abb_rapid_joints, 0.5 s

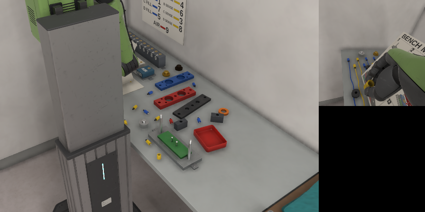R joints -7 15 113 -60 49, 490 -238 192, 30 24 -93, 81 -57 11, 10, tips 15 33 124, 23 58 126, 7 58 125, -10 43 56. Torso joints 892. Base. Camera -1087 427 1085, 64 -48 -60, -59 -81 2
MoveAbsJ [-6.9,15.0,113.2,-60.0,49.5], vmax, fine, tool0;
g_MoveTo 10.0;
Set_thumb [15.0,33.0,124.4];
Set_index [23.5,58.4,125.8];
Set_middle [6.7,57.6,125.3];
Set_ring [-10.1,42.9,55.8];
Set_torso [892.3];
Set_base [0.0,0.0,0.0];

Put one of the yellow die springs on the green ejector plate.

MoveAbsJ [-27.3,19.3,125.5,-47.1,56.0], vmax, fine, tool0;
g_MoveTo 0.0;
Set_thumb [16.8,45.4,120.8];
Set_index [21.6,48.5,122.1];
Set_middle [6.5,53.5,123.6];
Set_ring [-10.1,43.0,55.8];
